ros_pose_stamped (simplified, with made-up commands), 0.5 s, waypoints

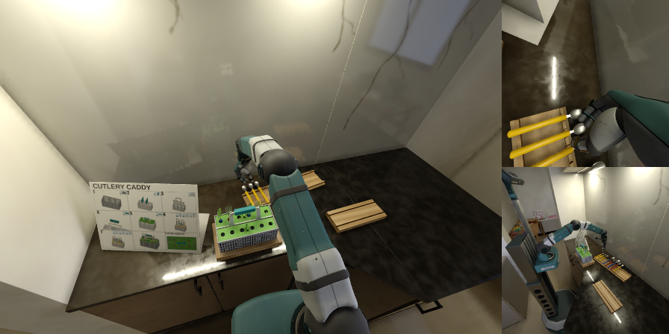R 684 114 91, -25 -46 -85, 55 65 -52, 28, tips 15 25 125, 24 68 126, 7 68 126. Base. Camera 22 165 820, 72 -7 -69, -10 -100 0
pose: {position: {x: 0.6835, y: 0.1138, z: 0.0907}, orientation: {x: -0.317, y: -0.908, z: 0.270, w: 0.046}}
gripper: {position: 0.0278}
thumb: {thumb_x: 0.0148, thumb_y: 0.0255, thumb_z: 0.1249}
index: {index_x: 0.0241, index_y: 0.0682, index_z: 0.1256}
middle: {middle_x: 0.0065, middle_y: 0.0684, middle_z: 0.1257}
base: {forward: 0.0000, left: 0.0000, turn_left: 0.000}

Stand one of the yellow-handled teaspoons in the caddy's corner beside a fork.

pose: {position: {x: 0.6895, y: 0.1324, z: 0.0902}, orientation: {x: -0.045, y: -0.951, z: 0.303, w: -0.039}}
gripper: {position: 0.0277}
thumb: {thumb_x: 0.0149, thumb_y: 0.0254, thumb_z: 0.1249}
middle: {middle_x: 0.0065, middle_y: 0.0684, middle_z: 0.1256}
